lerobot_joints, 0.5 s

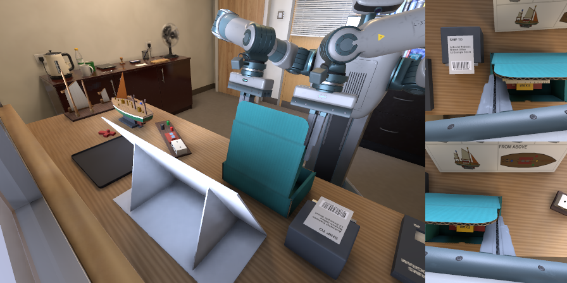R joints 117 27 -108 91 -78 79 68, 691 -133 172, 22 -1 -97, -12 -99 -2, 2. L joints 123 17 -119 87 112 -69 68, 690 71 172, 23 0 -97, 12 -99 3, 2. Torso joints 517. Base. Camera 1184 205 492, -63 -58 -52, -67 74 -1
{"right_j1.pos": 116.8, "right_j2.pos": 26.6, "right_j3.pos": -107.9, "right_j4.pos": 90.5, "right_j5.pos": -78.0, "right_j6.pos": 78.8, "right_j7.pos": 67.8, "right_grip.pos": 1, "left_j1.pos": 123.5, "left_j2.pos": 16.9, "left_j3.pos": -119.2, "left_j4.pos": 87.3, "left_j5.pos": 111.8, "left_j6.pos": -69.3, "left_j7.pos": 68.2, "left_grip.pos": 2, "t1.pos": 517.5, "forward.pos": 0.0, "left.pos": 0.0, "turn_left.pos": 0.0}

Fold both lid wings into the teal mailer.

{"right_j1.pos": 117.0, "right_j2.pos": 32.3, "right_j3.pos": -115.5, "right_j4.pos": 125.2, "right_j5.pos": -121.3, "right_j6.pos": 72.2, "right_j7.pos": 108.0, "right_grip.pos": 0, "left_j1.pos": 128.7, "left_j2.pos": 16.7, "left_j3.pos": -129.5, "left_j4.pos": 121.6, "left_j5.pos": 63.3, "left_j6.pos": -58.8, "left_j7.pos": 120.3, "left_grip.pos": 0, "t1.pos": 516.5, "forward.pos": 0.0, "left.pos": 0.1, "turn_left.pos": 0.0}
